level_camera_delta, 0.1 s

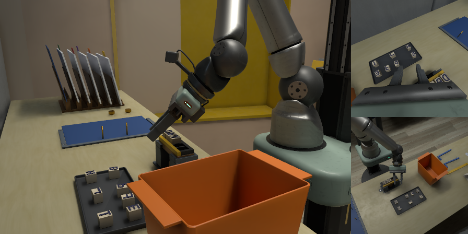R -50 231 677, -70 71 5, 6 0 100, 35. Camera 360, 0 28 96, 100 2 0

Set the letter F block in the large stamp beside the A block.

R494502490500481500500
